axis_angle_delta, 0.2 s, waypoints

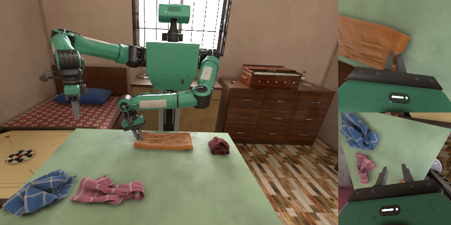R 625 -390 1005, 1 0 -100, -94 -35 -1, 40. L 472 -163 797, 1 32 -95, -1 -95 -32, 11. Base. Camera 1306 -35 1320, -92 2 -40, 0 100 4

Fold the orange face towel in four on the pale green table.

right position: 0.0 0.0 0.0; gripper: 4.1
left position: 0.1 0.6 2.2; rotation: -1.00 0.02 0.00 4.7; gripper: 0.5
base: 0.0 0.0 0.0
